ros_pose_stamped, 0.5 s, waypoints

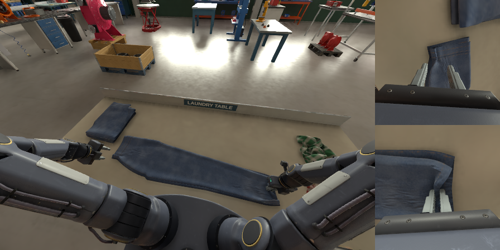R 322 -390 837, 0 7 -100, 0 -100 -7, 10. L 294 543 943, 42 0 -91, 88 -26 41, 44. Base. Head 11 49. Camera 48 16 1582, 65 13 -75, 20 -98 0
right_pose: {position: {x: 0.3223, y: -0.3904, z: 0.8365}, orientation: {x: -0.999, y: 0.001, z: 0.002, w: 0.037}}
right_gripper: {position: 0.0098}
left_pose: {position: {x: 0.2943, y: 0.5432, z: 0.9430}, orientation: {x: 0.775, y: 0.594, z: 0.171, w: 0.131}}
left_gripper: {position: 0.0437}
base: {forward: 0.0000, left: 0.0000, turn_left: 0.000}
head: {pan: 0.200, tilt: 0.851}

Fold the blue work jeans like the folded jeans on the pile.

right_pose: {position: {x: 0.3225, y: -0.3859, z: 0.8562}, orientation: {x: -1.000, y: 0.000, z: 0.001, w: 0.028}}
right_gripper: {position: 0.0045}
left_pose: {position: {x: 0.2944, y: 0.5430, z: 0.9432}, orientation: {x: 0.775, y: 0.594, z: 0.171, w: 0.131}}
